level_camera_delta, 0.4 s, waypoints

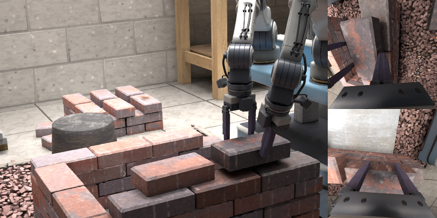R 190 531 1460, -2 100 2, 90 0 43, 70. L 243 527 1351, -16 93 32, 41 36 -84, 0. Camera 891, -1 28 96, 100 4 0

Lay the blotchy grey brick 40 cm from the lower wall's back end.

R473491551496500499501 L465493574505500502501
